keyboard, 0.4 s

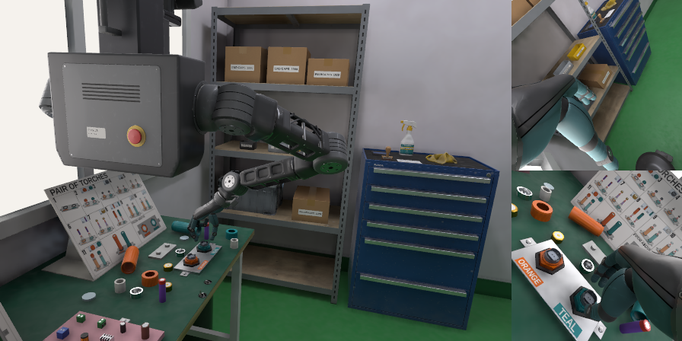R -161 504 1107, -1 100 3, -100 -1 -8, 38, tips 15 20 124, 24 73 125, 7 73 125, -10 40 66. L -218 131 1529, -1 100 0, -77 0 -64, 96, tips 15 12 123, 21 -106 124, 4 -106 125, -13 -107 122. Base. Camera 563, 1 22 97, 100 -4 0

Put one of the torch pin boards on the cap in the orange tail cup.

R> r17
